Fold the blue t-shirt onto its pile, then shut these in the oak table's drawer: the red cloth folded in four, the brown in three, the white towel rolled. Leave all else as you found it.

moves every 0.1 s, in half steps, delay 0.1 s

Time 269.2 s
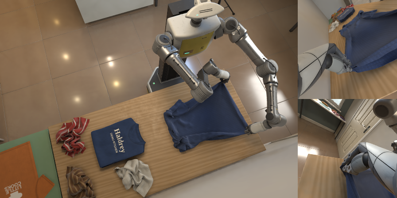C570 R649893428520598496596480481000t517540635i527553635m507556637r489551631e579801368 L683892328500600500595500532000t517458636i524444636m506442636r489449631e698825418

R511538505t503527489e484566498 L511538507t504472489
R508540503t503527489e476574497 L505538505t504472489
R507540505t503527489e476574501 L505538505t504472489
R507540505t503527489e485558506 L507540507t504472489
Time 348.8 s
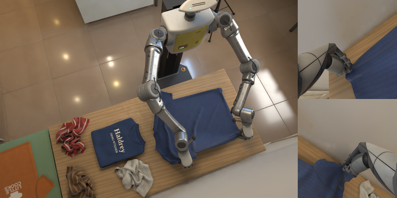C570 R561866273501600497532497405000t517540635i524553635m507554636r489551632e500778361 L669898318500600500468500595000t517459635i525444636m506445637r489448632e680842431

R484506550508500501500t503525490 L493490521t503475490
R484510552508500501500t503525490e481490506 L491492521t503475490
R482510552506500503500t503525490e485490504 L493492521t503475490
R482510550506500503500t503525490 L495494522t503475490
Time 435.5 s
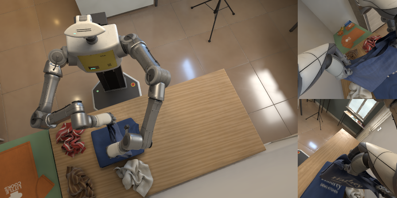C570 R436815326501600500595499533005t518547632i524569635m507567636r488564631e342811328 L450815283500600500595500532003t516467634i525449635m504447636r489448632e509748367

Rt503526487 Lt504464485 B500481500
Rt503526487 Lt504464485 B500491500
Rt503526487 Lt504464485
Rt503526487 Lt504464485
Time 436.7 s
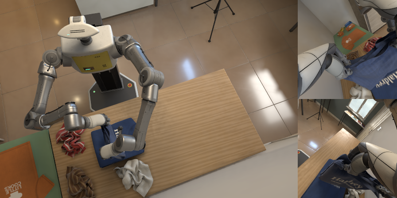C570 R432815325501600500595499532005t518547632i524569635m507567636r488564631e337811327 L446815283500600500595500532003t516467634i525449635m504447636r489448632e504748366

Rt503526487 Lt504464485
Rt503526487 Lt504464485
Rt503526487 Lt504464485
Rt503526487 Lt504464485
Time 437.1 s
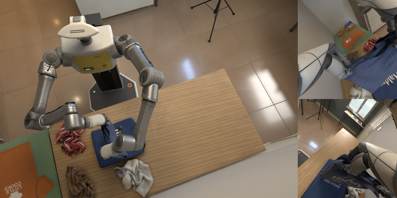C570 R432815325501600500595499532005t518547632i524569635m507567636r488564631e337811327 L446815283500600500595500532003t516467634i525449635m504447636r489448632e504748366

Rt503526487 Lt504464485
R488500501t503526487 L488500501t504464485
R468504498t503526487 L468504496t504464485
R454506497t503526487 L454506495t504464485
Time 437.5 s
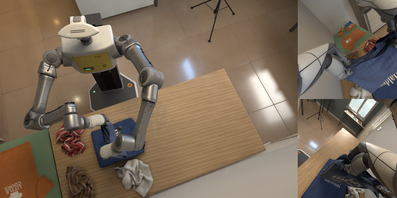C570 R430815324500600500595499532005t518547632i524569635m507567636r488564631e336811328 L444816283500600500595500532003t516467634i525449635m504447636r489448632e504748366

R450506494t503526487 L450504494t504464485
R452506494t503526487 L452504496t504464485
R454506497t503526487 L454506497t504464485
R456506497t503526487 L456506495t504464485
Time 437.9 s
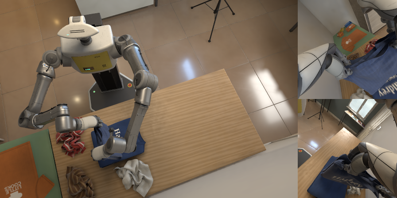C570 R420817323501600500595499532005t518547632i524569635m507567636r488564631e327813330 L433817281500600500595500532003t516467634i525449635m504447636r489448632e497749362

R456506495500500502500t503526487 L454506495t504464485
R454506495t503526487 L454506495t504464485
R454506497t503526487 L456506495500498500500t504464485
R454504497t503526487 L454506497t504464485
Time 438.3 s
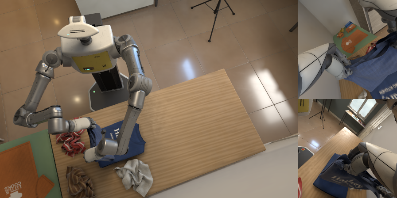C570 R409819321500600500595500532005t518547632i524569635m507567636r488564631e318814333 L423819279500600500595500532003t516467634i525449635m504447636r489448632e490751359

R456504497t503526487 L454504497t504464485
R468504498t503526487 L468502498t504464485
Rt503526487 L488500501t504464485
Rt503526487 Lt504464485
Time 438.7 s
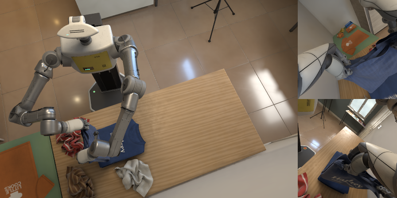C570 R401820320501600500595499532005t518547632i524569635m507567636r488564631e311815337 L414820277501600500595499533003t516467634i525449635m504447636r489448632e482753357

Rt503526487 Lt504464485
Rt503526487 Lt504464485
Rt503526487 Lt504464485
Rt503526487 Lt504464485
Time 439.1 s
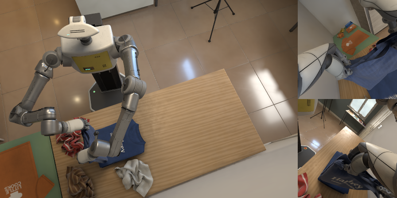C570 R402820320500600500595500532005t518547632i524569635m507567636r488564631e311815337 L415820277500600500595500533003t516467634i525449635m504447636r489448632e482754356

Rt503526487 Lt504464485
Rt503526487 Lt504464485
Rt503526487 Lt504464485
Rt503526487 Lt504464485
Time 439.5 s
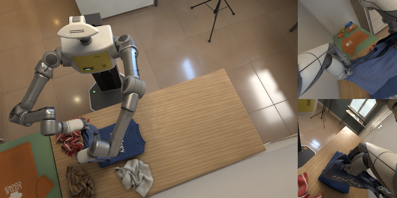C570 R401820320500600500595500532005t518547632i524569635m507567636r488564631e311815337 L415820277500600500595500533003t516467634i525449635m504447636r489448632e482754356

Rt503526487 Lt504464485
Rt503526487 Lt504464485
Rt503526487 Lt504464485
Rt503526487 Lt504464485
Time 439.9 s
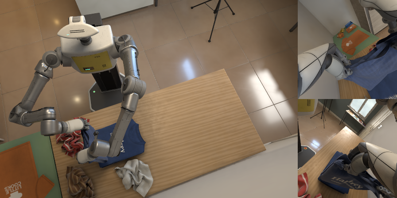C570 R401820320500600500595500532005t518547632i524569635m507567636r488564631e311815337 L415820277500600500595500533003t516467634i525449635m504447636r489448632e482754356

Rt503526487 Lt504464485
Rt503526487 Lt504464485
Rt503526487 Lt504464485
Rt503526487 Lt504464485
